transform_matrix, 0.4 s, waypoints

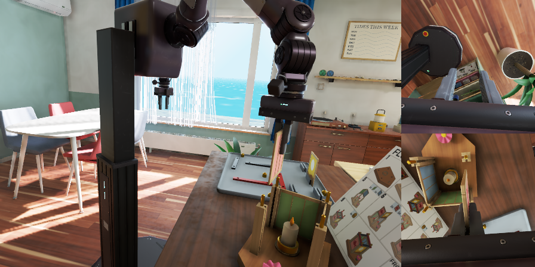R -20 -663 266, 0 0 -100, -20 98 0, 3. L 298 236 217, 0 0 -100, 100 1 0, 36. Base. Camera -528 -886 422, 70 67 -25, 70 -71 7
right matrix: -0.979 -0.203 0.002 -0.020 -0.203 0.979 0.000 -0.663 -0.002 0.000 -1.000 0.266; gripper: 0.003
left matrix: -0.008 1.000 0.004 0.298 1.000 0.008 0.000 0.236 0.000 0.004 -1.000 0.217; gripper: 0.036
base: 0.000 0.000 0.000

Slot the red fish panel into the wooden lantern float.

right matrix: -0.979 -0.203 -0.002 -0.036 -0.203 0.979 -0.001 -0.662 0.002 -0.001 -1.000 0.259; gripper: 0.000
left matrix: -0.008 1.000 0.003 0.299 1.000 0.008 -0.001 0.235 -0.001 0.003 -1.000 0.217
